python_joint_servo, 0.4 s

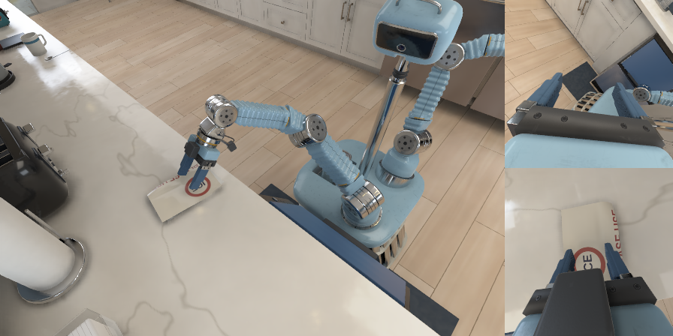R joints 13 -44 -60 51 -41 78 -12, -299 -646 957, -7 -66 -74, -99 11 0, 59. L joints -14 -14 -23 86 26 89 127, 381 294 964, 35 -73 -59, -74 -60 30, 94. Torso joints 251. Camera 224 -837 1591, -49 41 -76, 71 70 -8
right.servo_j([0.230, -0.761, -1.044, 0.889, -0.719, 1.361, -0.218])
right.gripper.move(0.059)
left.servo_j([-0.250, -0.243, -0.406, 1.506, 0.448, 1.550, 2.223])
left.gripper.move(0.094)
torso.move(0.251)

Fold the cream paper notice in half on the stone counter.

right.servo_j([0.368, -0.899, -0.912, 0.961, -0.667, 1.413, -0.400])
